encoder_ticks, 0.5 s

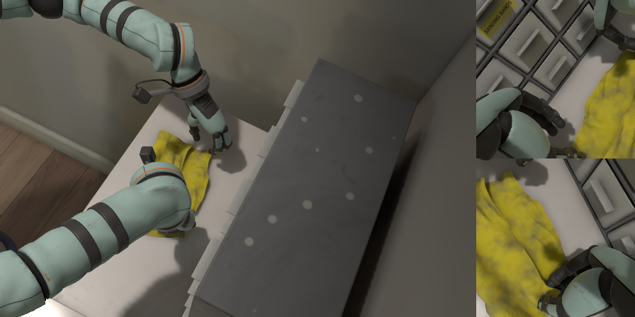R joints 110 17 -92 46 -97 82 -159, 614 60 23, -51 6 -86, 86 14 -49, 5, tips 13 31 104, 19 49 106, 4 48 105. L joints 70 53 -35 83 89 -82 29, 671 217 56, 0 0 -100, -87 49 0, 25, tips 13 -20 104, 18 -58 105, 4 -58 105. Torso joints 139. Camera 668 -277 874, 7 50 -86, 98 11 14
3301,2246,998,2571,941,2975,243,5,13,31,104,19,49,106,4,48,105,2842,2651,1654,2993,3064,1118,2384,25,13,-20,104,18,-58,105,4,-58,105,139

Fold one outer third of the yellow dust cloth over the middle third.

3345,2306,952,2755,816,2869,478,30,13,17,105,18,61,106,4,60,105,2842,2651,1654,2993,3063,1118,2384,25,13,-20,104,18,-58,105,3,-59,105,139
